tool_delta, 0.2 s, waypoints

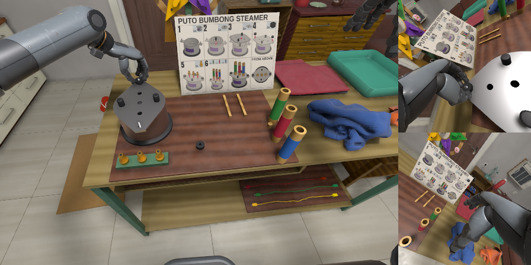R 353 165 391, 0 100 0, -6 0 100, 96, tips 17 -13 122, 29 106 123, 6 107 125, -18 107 121. L -219 380 563, 0 100 0, -80 0 -61, 20, tips 17 -31 123, 26 -69 125, 6 -65 125, -14 -61 121. Camera 1326, 0 77 64, 100 0 0

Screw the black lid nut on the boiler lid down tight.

R500500500 L500500500499499533485t501489497i499508498m500505498r500500500
